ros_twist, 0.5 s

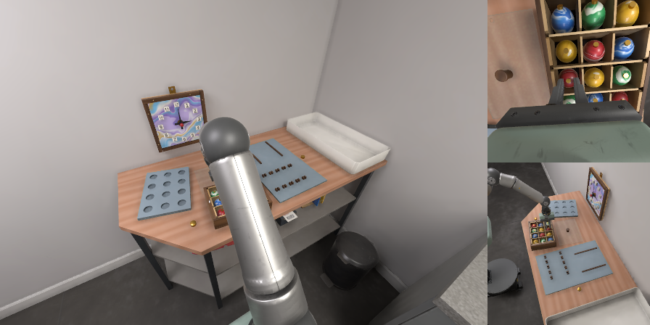R 593 -108 69, -3 -19 -98, -99 12 1, 19. Camera 8 109 704, 69 -37 -62, -47 -88 0

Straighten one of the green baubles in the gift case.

twist: {linear: {x: 0.004, y: 0.038, z: 0.041}, angular: {x: 0.17, y: 0.00, z: 0.00}}
gripper: {position: 0.019}
